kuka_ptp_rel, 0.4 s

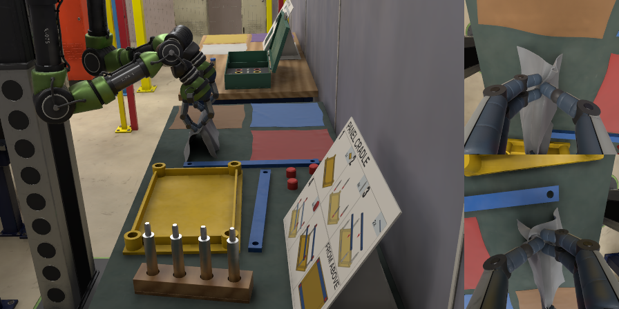R joints -26 -12 123 -17 -76 -155, 412 -89 108, -1 0 -100, -100 0 1, 0, tips 0 -5 142, 12 7 144, -12 6 144. L joints -24 -12 124 -16 -76 -156, 411 101 109, -2 0 -100, 100 1 -2, 0, tips 0 6 142, 12 -8 145, -12 -6 144. Torso joints 717. Base. Camera 618 -1574 668, -7 91 -40, 100 5 -4

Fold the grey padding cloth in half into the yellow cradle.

R: PTP_REL {A1 -0.04, A2 2.16, A3 4.52, A4 0.32, A5 -6.46, A6 -2.16}
L: PTP_REL {A1 -0.06, A2 2.06, A3 4.56, A4 0.26, A5 -6.39, A6 -1.75}
